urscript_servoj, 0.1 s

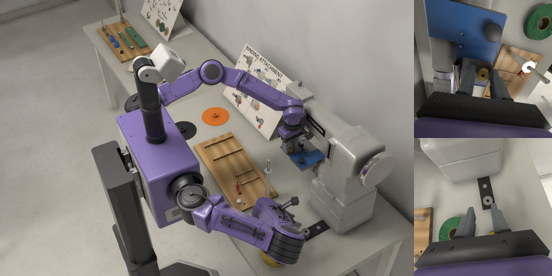R joints 96 59 42 129 -4 64 86, 455 -224 117, 64 3 -77, 4 -100 0, 34. L joints 109 0 44 62 112 75 -62, 590 35 212, 0 0 -100, -99 -10 0, 33. Torso joints 825. Base. Camera -204 -1096 1627, 26 67 -70, 91 -42 -6
servoj([1.6817, 1.0381, 0.7252, 2.2536, -0.0780, 1.1232, 1.5055]) # right
rq_move(162) # right
servoj([1.9021, 0.0064, 0.7595, 1.0846, 1.9599, 1.3011, -1.0862]) # left
rq_move(167) # left
set_torso([0.825])
set_base([0.000, 0.000, 0.0000])

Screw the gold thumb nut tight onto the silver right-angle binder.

servoj([1.8987, 0.0085, 0.7656, 1.0832, 1.9506, 1.3050, -1.1958]) # left
set_base([0.000, 0.000, 0.0003])
